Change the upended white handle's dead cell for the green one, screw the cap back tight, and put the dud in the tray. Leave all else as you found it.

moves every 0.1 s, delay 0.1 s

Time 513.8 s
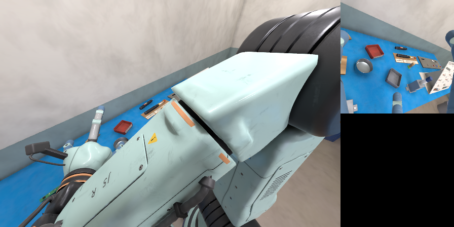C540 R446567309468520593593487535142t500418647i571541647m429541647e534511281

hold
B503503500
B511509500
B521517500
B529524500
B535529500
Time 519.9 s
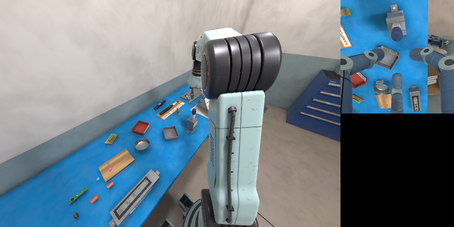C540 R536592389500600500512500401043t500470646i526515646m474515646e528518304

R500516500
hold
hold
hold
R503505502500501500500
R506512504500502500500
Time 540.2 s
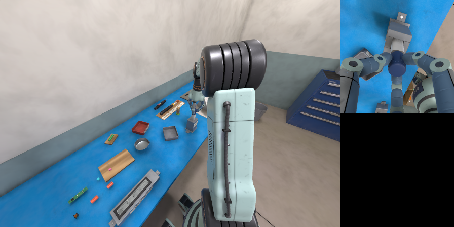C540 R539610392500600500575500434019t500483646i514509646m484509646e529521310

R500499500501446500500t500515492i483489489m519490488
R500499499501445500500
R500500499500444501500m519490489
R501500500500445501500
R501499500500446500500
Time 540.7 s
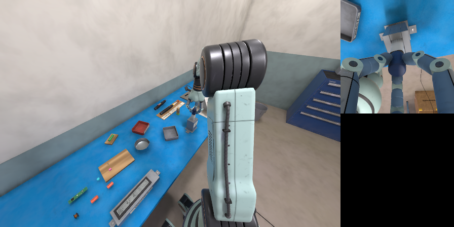C540 R539610392500600500598500521018t500483646i515509645m485509646e529521310

R500499500500446500500
R500500500500445501500
R500500500500445501500
R500500500501445500500
R500500500501445500500
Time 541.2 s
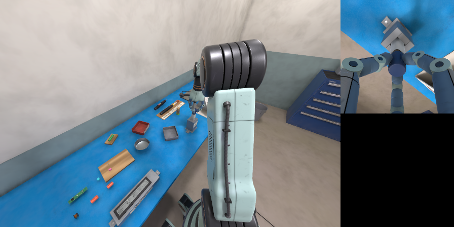C540 R539610392500600500531500595018t500483646i515509645m485509646e529521310

R500499499500446500500
R500499500500445500500
R500499500500445501500
R500499500500444501500
R500500500500445500500i483488489
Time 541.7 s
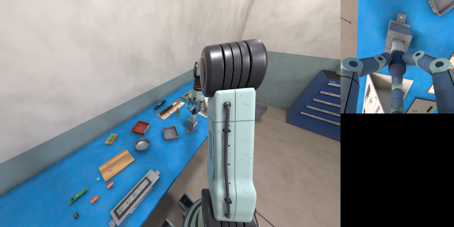C540 R539610392500600500434500575018t500483646i515509646m485509646e529521310

R500500500501445500500
R500500500501444500500
R500499500500445500500
R500499500500445500500
R500500500500445501500
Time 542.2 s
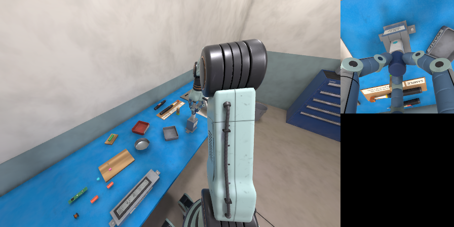C540 R539610392500600500404500471018t500483646i515508646m485509646e529521310

R500500500500445501500
R500500500501445500500
R500500500501449500500
R500499499500468500500
hold
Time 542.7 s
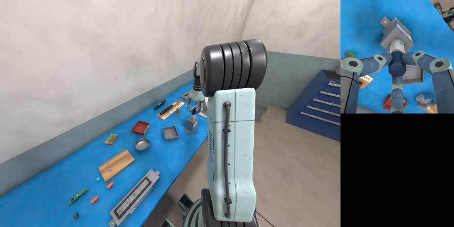C540 R539610392500600500463500407018t500483646i515508645m485509646e529521310

Rt500512494i486490491m516491491
Rt500510496i489491494m513493494
hold
Rm513493493
Rt500511495
hold
R501499500
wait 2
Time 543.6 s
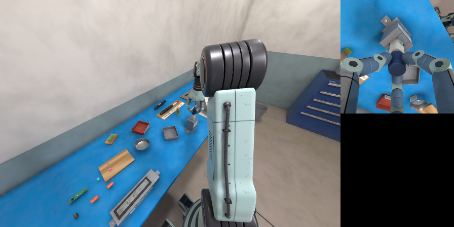C540 R540610392500600500464500407019t500482646i515508646m484509646e529521310

hold
Rt500506498i494496497m507497497
Rt500501500i499500500m501500500
Rt500498500i502501500m498501500
Rt500496500i504502500m497502500
Rt500496499m497502499
hold
Rt500498500i502501500m498501500
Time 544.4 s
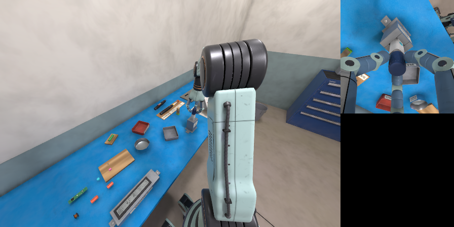C540 R540610392500600500464500407029t500477646i519510646m480511646e529521310

Ri501501500m499501501
R500500500500512500500i501501500
R500500500500534500500
R500500500500549500500
R500500500500554500500
R500500500499554499500
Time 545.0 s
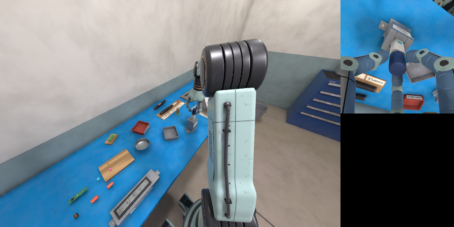C540 R540610392500600500427500431031t500476646i520511646m480512647e529521310

R500500500499555499500
R500501500500555500500
R500500500500555500500
R500500500499555500500
R500500500499555500500
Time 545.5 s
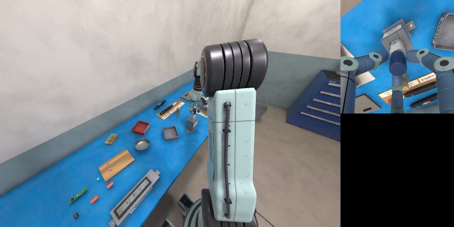C540 R540610392500600500407500537031t500476646i520511646m480512647e529521310

R500500500500555500500
R500500500500554499500
R500500500500554499500
R500500500500555500500
R500500500500542500500
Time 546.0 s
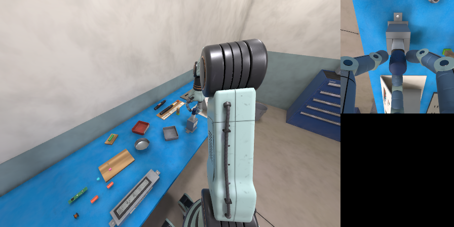C540 R540610392500600500486500599031t500476646i520511646m480512647e529521310

R500500500500520500500
hold
hold
Rt500505500i496498500m504497500
hold
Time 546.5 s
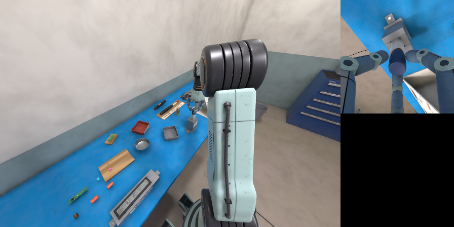C540 R540610392500600500514500599031t500477646i520511646m480512647e529521310

Rt500505500i496498500m504497500
Rt500505500i496498500m505498500
Rt500499500i501500500m505498500
Rt500503499i495497498m505497498
Rt500510495i487492493m512493493
Rt500513494i484491491m513492491
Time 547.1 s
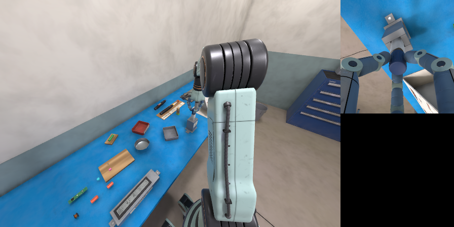C540 R540610392500600500514500599022t500481647i518510647m485509647e529521310

R500500500500496500500i485492492m513493492
R500500500500477500500t500511495m512493493
R500499500500457500500i486491493
R500499500500447500500
R500499500500445501500t500512494i485489491m515493492
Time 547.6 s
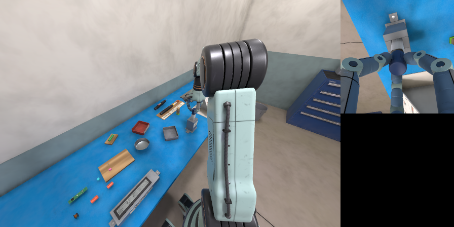C540 R540610392500600500480500598019t500483646i516510646m485508646e529521310

R500499499500445501500t500514493i483488489m517492490
R500500499500445500500t500516492i481487488m519490489
R500500500501445500500
R500499500501445500500t500515493
R500499500500446500500
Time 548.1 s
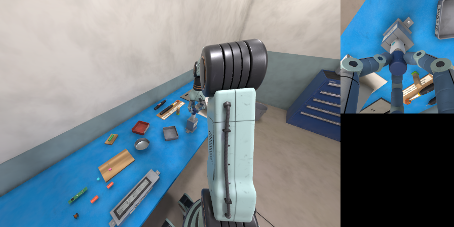C540 R540610392500600500405500532019t500483646i516510646m486508646e529521310

R500500500500445500500
R500500500500445500500
R500500499500445501500
R500500500500445501500
R500499500501450500500
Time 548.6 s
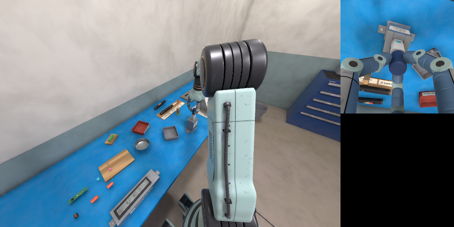C540 R540610391500600500425500434018t500483646i517508646m486509646e529521310

R500496500501468500500
R500492499500489500500i480490488m516488489
R501487500
R500484501
R500484500
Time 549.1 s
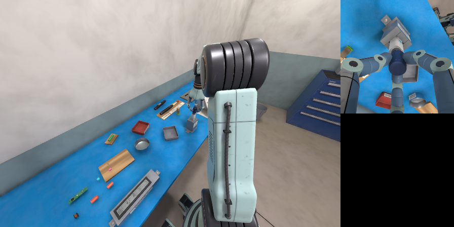C540 R540606391500600500465500406018t500483646i516509646m486507646e529520309

R500487500i482488489m518491489
R500492500
hold
hold
hold
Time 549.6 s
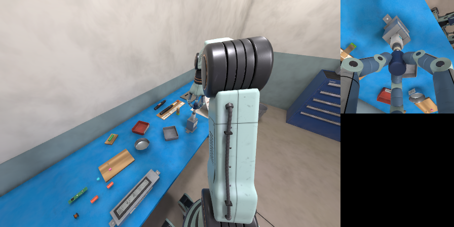C540 R540600391500600500464500407018t500483646i516508645m486508646e529520308

hold
hold
R500501500
hold
Rt500516492i481491490m517490490
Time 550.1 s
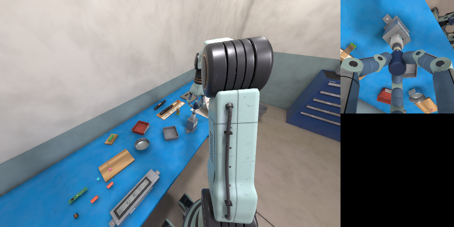C540 R540601391500600500464500407018t500483646i516508645m486508646e529520308

hold
hold
R486500511498504501500
R473501523497509502500
R468512533497512502500
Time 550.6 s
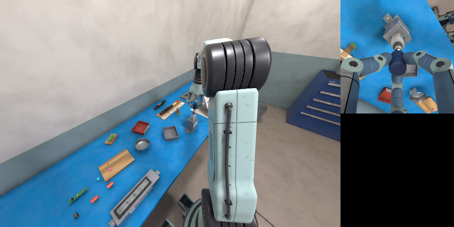C540 R537601393499600499462499408018t500483646i516509646m486508646e529521310

R469524538498514502500
R474537535501513500500
R481546528503511499500
R487549518503508499500
R493548509502505498500t501515492i482488489
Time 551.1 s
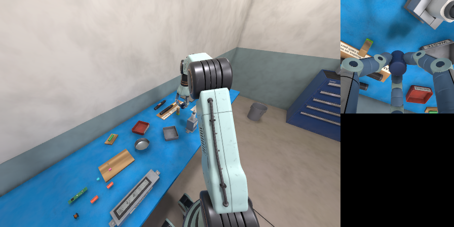C540 R522618412498600498441497420018t500483646i515509646m486508646e525536330

R497545502502503498500
R498539499
R499533498
R500528499
R500522500
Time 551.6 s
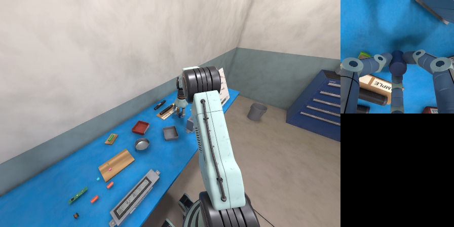C540 R520639413500600500438500422018t500483646i516508646m486508646e523541335

R500515500
R500508500
R500502500t501515492i480491489m517489489
hold
hold
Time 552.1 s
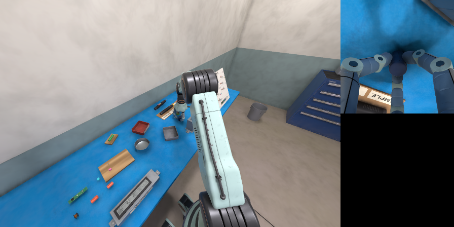C540 R520646413500600500438500422018t500483646i516509646m486508646e523543337

Rt501511495i485491493m514492493
Rt500504499i496496498m505498498
Rt500499500i502499500m500502500
Rt500497500i503500500m498502500
Rt500495500i504502500m497503500
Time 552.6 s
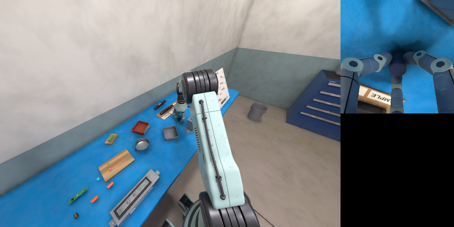C540 R520646413500600500438500422021t500482646i517510646m484509646e523543337

Rt500488500i510505500m490506500
Rt500490500i508505500
Rm494504500
hold
hold
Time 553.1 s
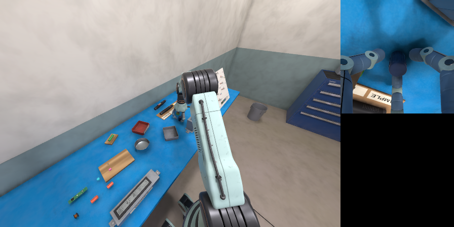C540 R520646413500600500438500422043t500471646i526515646m475514646e523543337

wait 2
R500484500
R500467501500498498500
R498460505502490490500
R497458510505481482500
R505457512508480479500
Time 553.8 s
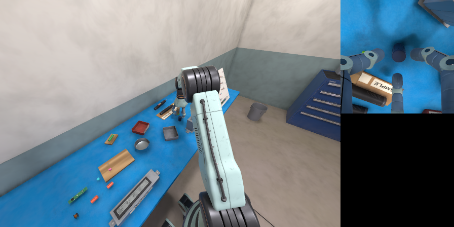C540 R520634414506600502443505418044t500470646i526515646m474515646e522539333

R516456511510483478500
R530458502509491482500
R541460494509500488500
R548465486509506494500
R549471480508510497500
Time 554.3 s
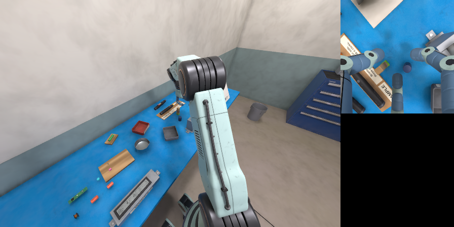C540 R533610417537591521469533411044t500470646i526515646m474515646e521529321

R549474477510513498500
R550476475513515499500
R551478473517516499500
R549480474520517499500
R543482476526516500500
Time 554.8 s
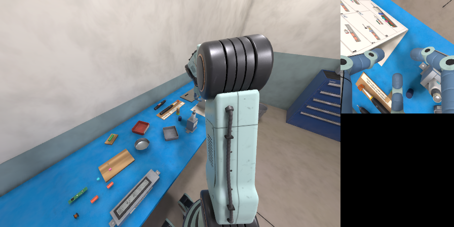C540 R561596404545583532450553431044t500470646i526515646m474515646e527518302

R533486479531512502500
R512493484531504508500
R490501489527497513500
R470510489520493517500
R460516488513490519500
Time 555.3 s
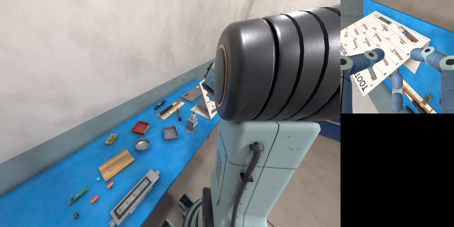C540 R572590395543563564435571474044t500470646i526515646m474515646e526511280

R466515490506491516500
R475513492502493511500
R480512493500495509500
R482511492499495509500
R479512489497494509500
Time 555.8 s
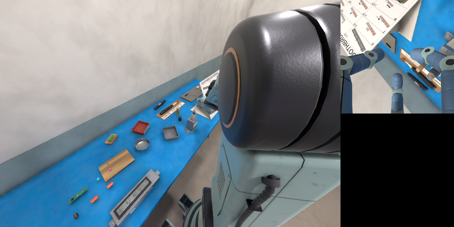C540 R555597390517562577422556472044t500470646i526515646m474515646e525511272

R475515485496494511500
R475516484496494511500
R478514485496495510500
R487508491497497506500
R495503496
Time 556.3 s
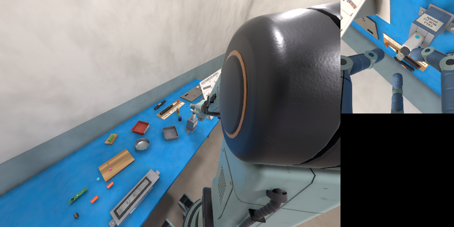C540 R542605382497568574416539461044t500470646i526515646m474515646e524511269

R499501499500499501500
hold
R501500501
hold
hold
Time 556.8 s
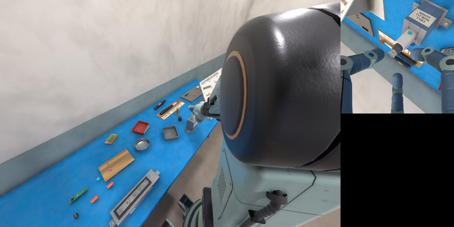C540 R541605381494568573416536459044t500470646i526515646m474515646e524511269

R499506506
R499511511
R499513513
R499512512
R499509509
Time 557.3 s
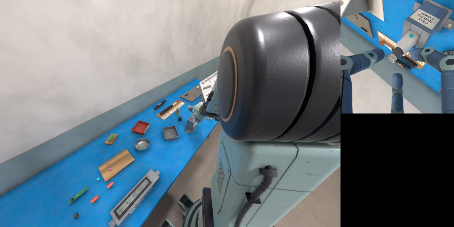C540 R540609385494568573416536459044t500470646i526515646m474515646e525511276

R499506507
R499504505
R500503503
hold
R500500500
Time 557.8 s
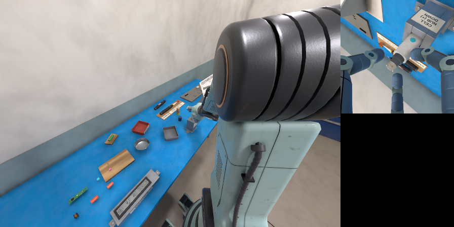C540 R540613389494568573416536459044t500470646i526515646m474515646e526512282

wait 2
Rt500505502m504497501
hold
Rt500505502m504497501
Rt500508500m504498501
Rt500509499m504498501
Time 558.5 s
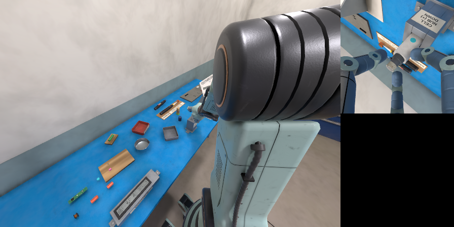C540 R540613389494568573416536459038t500475648i526515646m478513647e526512282

Rt500510499m504498501
Rt500506499m505497501
Rm506497499
Rm507496498
Rm507496498
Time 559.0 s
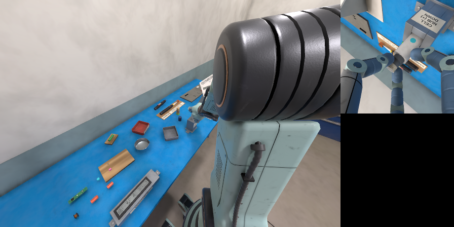C540 R540613389494568573416536459026t500486647i526515646m484509649e526512282

Rt500501499m507496498
Rt500502498m506496498
Rt500504498
Rt500505498
Rt500506498
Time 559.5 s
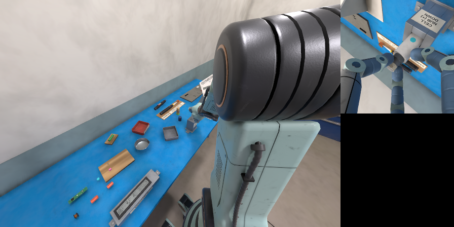C540 R540613389494568573416536459024t500485647i526515646m487508648e526512282

R500498500t500506498
R500495500
R500491500
R500487500
R500482500
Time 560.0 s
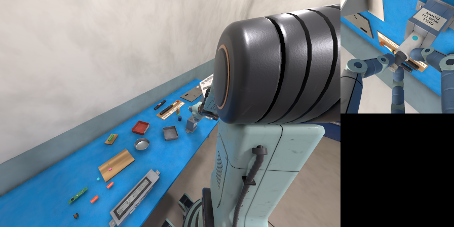C540 R540611389494568573416536459023t500487646i526515646m487510649e526511280

R500479500
R500480500
R500483500
R500491500
hold
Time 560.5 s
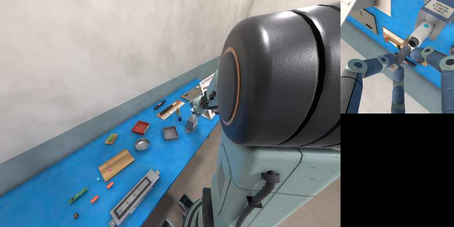C540 R540600389494568573416536459023t500487646i526515646m487510649e525511273

hold
R491500489497507513500
R482502477494513528500
R478508471490517535500
R477514472486520538500
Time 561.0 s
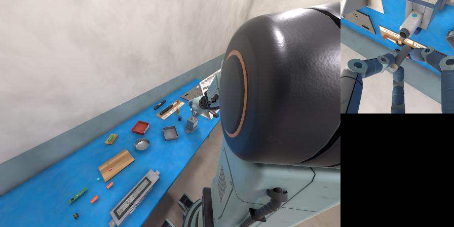C540 R536600384487569571407517467023t500487646i526515646m487510649e524511269

R478520475482521537500
R480524477480521536500
R480527479478521534500
R480529480475521532500
R477530479471520530500
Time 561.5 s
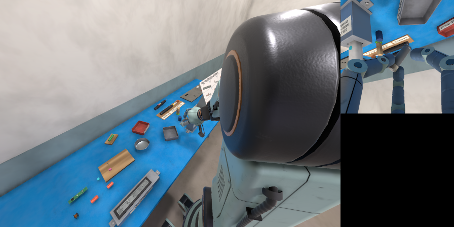C540 R523612370463573557415448512023t500487646i526515646m487510649e524511271

R475529476468518528500
R475526472465516522500
R477524469464514517500
R481523470466511511500
R486523473471507507500
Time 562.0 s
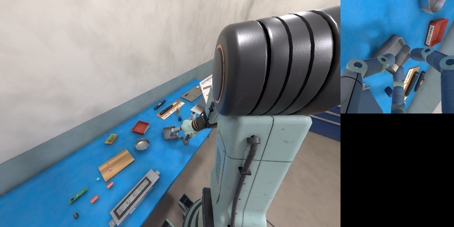C540 R508629353442578524460447575023t500487646i526515646m487510649e527513288

R491525481479504504500
R495526488487502501500
R497524495494501500500
R499522498
R501517499
